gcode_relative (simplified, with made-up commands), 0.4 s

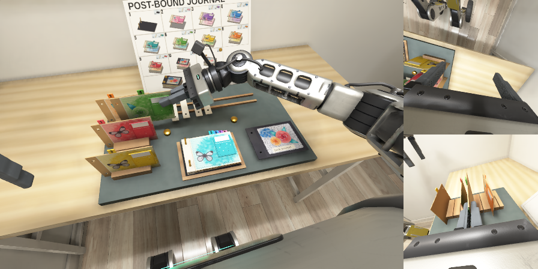R 474 -17 923, 5 94 -34, 100 -6 0, 4. L 280 270 1000, 0 0 -100, 0 100 0, 110. Base. Head -15 54. Camera 110 -19 1258, 56 -15 -81, -26 -96 0

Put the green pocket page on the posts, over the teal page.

T1 G91 G1 X-8.0 Y-86.8 Z13.7 A-0.6 B6.0 C-0.8 S0.0
